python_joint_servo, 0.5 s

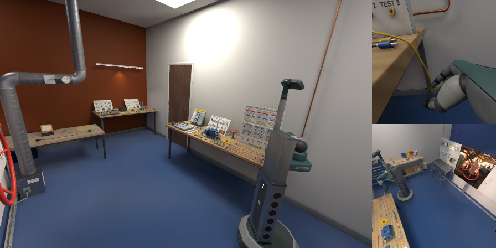R joints -71 89 101 -65 61, 192 492 689, -34 64 -69, 89 45 -2, 17, tips 15 25 125, 15 70 126, 7 43 74. Torso joints 728. Base. Camera -861 -1255 1711, -3 96 -28, 100 5 5
arm.servo_j([-1.237, 1.550, 1.762, -1.142, 1.067])
arm.gripper.move(0.017)
arm.move_thumb(0.015, 0.025, 0.125)
arm.move_index(0.015, 0.070, 0.126)
arm.move_middle(0.007, 0.043, 0.074)
torso.move(0.728)
base.move(0.000, 0.000, 0.000)

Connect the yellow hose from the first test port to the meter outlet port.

arm.servo_j([-1.212, 1.596, 1.642, -1.072, 1.083])
